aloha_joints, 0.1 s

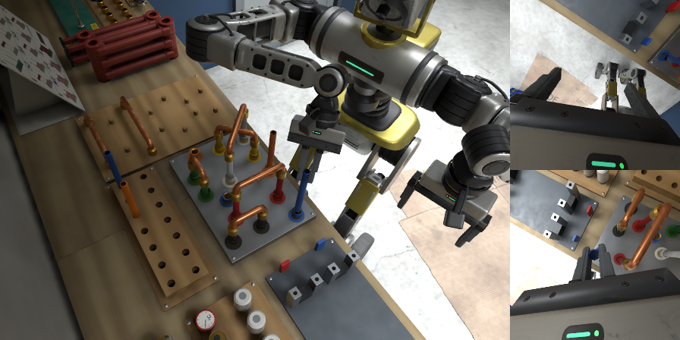R joints 101 12 -85 119 -107 88 84, 367 56 995, 46 20 -87, 40 -92 0, 14. L joints 111 75 -81 122 -69 111 -129, 320 310 1043, 0 0 -100, 0 -100 0, 110. Torso joints 352. Base. Camera 827 283 1682, -46 -37 -81, -66 75 4
[1.929, 1.314, -1.416, 2.128, -1.210, 1.938, -2.251, 1.00, 1.765, 0.214, -1.478, 2.076, -1.859, 1.536, 1.465, 0.12, 0.352, 0.000, 0.000, 0.000]

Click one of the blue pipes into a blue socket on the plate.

[1.929, 1.313, -1.416, 2.128, -1.210, 1.939, -2.251, 1.00, 1.741, 0.216, -1.506, 2.090, -1.896, 1.523, 1.480, 0.00, 0.352, 0.000, 0.000, 0.000]
